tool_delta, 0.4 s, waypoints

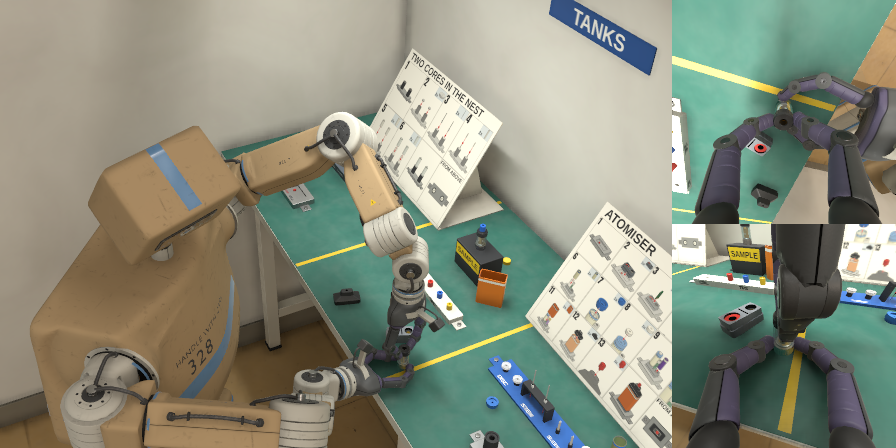R 125 1217 1081, 75 31 58, 61 0 -79, 19, tips 0 -18 146, 0 18 146. L 128 1179 1083, 0 100 0, -71 0 -70, 17, tips 0 16 146, 0 -17 145. Base. Camera 1227, 0 62 78, 100 1 0

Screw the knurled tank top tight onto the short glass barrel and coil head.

R500500500500500500503t500498500i500502500 L500499500500500552502t500502500i500498500 B500500500
